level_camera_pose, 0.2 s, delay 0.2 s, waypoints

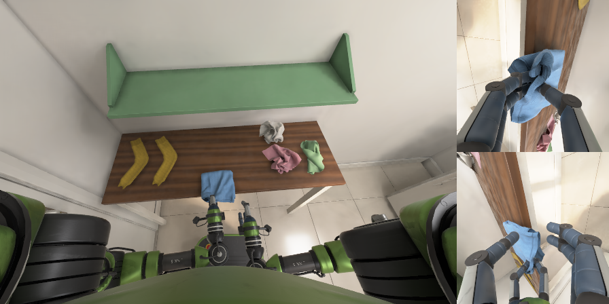R 66 777 178, -15 61 78, -3 78 -62, 44, tips 0 -31 145, 12 30 146, -12 30 147. L -72 784 224, -14 61 78, -5 -79 61, 0, tips 0 7 145, 12 -7 147, -12 -7 147. Base. Camera 1611, 0 85 52, 100 0 0
R516694294485561578497578438044t500500500i500500500m500500500 L482696306486561578495421561000t500500500i500500500m500500500 B500500500

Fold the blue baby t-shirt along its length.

Rt500500501i500500501 L482696306487561578495421561050t500527500i500474499m500474500
